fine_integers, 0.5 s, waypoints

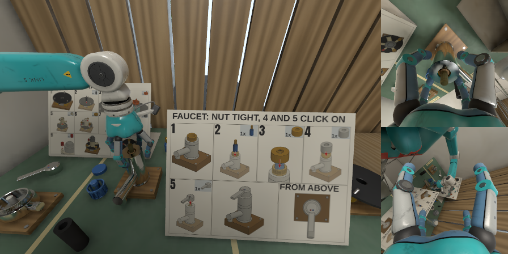R 322 -104 560, -23 87 -43, 93 33 18, 126, tips 0 -73 123, 72 0 123, 0 72 123, -72 0 123. L 376 275 137, 1 0 -100, 25 -97 1, 66, tips 0 39 123, 40 0 123, 0 -40 123, -40 0 123. Base. Camera 161 30 396, 81 28 -52, 33 -94 0
32178,-10449,55982,-11343,-18258,-9347,12610,0,-7254,12323,7237,0,12328,0,7236,12329,-7237,0,12328,37647,27459,13697,31120,3926,107,6613,0,3946,12266,3981,0,12317,0,-4007,12335,-3953,0,12290,0,0,0

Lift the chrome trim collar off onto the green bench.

32158,-10447,55981,-11337,-18262,-9353,12610,0,-7253,12323,7235,0,12329,0,7235,12329,-7235,0,12329,37650,27480,13476,31112,3934,116,5697,0,3546,12266,3481,0,12317,0,-3507,12335,-3453,0,12290,0,1,0
